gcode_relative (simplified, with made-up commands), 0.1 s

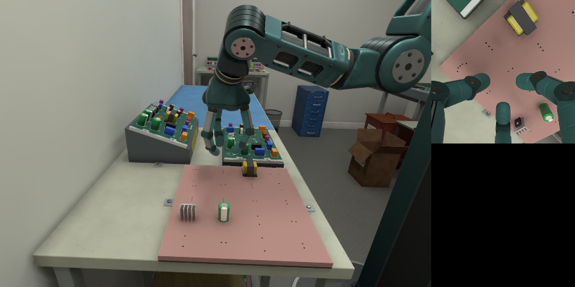R 471 -213 878, 0 -1 -100, 10 99 -1, 35, tips 0 -26 153, 22 13 153, -22 13 152. Base. Camera 696 234 1100, -38 -83 -40, -91 41 3

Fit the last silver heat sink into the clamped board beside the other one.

G91 G1 X21.2 Y16.7 Z-0.5 A-0.1 B0.2 C7.5 S35.2
